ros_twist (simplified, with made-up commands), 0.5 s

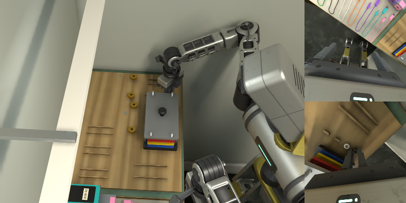R 194 -528 848, -1 0 -100, -87 -50 0, 15. L 347 75 1076, 0 0 -100, 0 -100 0, 110. Base. Camera 655 486 2103, -23 -60 -76, -95 31 4

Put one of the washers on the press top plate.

right_twist: {linear: {x: 0.000, y: 0.000, z: 0.018}, angular: {x: 0.00, y: 0.00, z: -0.02}}
right_gripper: {position: 0.000}
left_twist: {linear: {x: 0.000, y: 0.000, z: 0.000}, angular: {x: 0.00, y: 0.00, z: 0.00}}
left_gripper: {position: 0.110}
cmd_vel: {linear: {x: 0.000, y: 0.000}, angular: {z: 0.000}}
